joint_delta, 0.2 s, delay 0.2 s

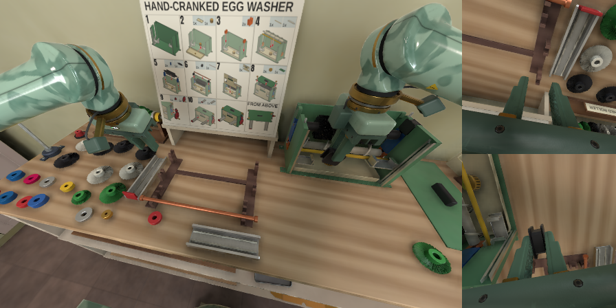R joints 110 39 -78 103 147 -134 21, 505 -181 197, 1 -3 -100, -100 -8 0, 18. L joints 99 69 -68 128 125 -118 97, 466 300 172, 28 0 -96, -1 100 0, 31. Torso joints 218. Base. Head 11 45. Camera 200 15 454, 69 13 -71, 19 -98 0

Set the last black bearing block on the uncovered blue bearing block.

R502460529428482468313482 L496500499500496503498500 T502 B500500500
